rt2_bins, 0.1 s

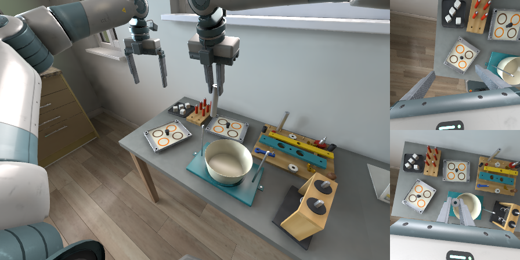R 603 85 350, 30 -10 -95, -29 -96 0, 23. L 678 388 312, 0 0 -100, 0 -100 0, 128. Base. Head 16 41. Camera 137 26 572, 72 21 -66, 28 -96 0

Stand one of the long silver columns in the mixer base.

0 126 130 126 128 128 128 232 128 128 128 128 128 128 0 128 128 128 128 128
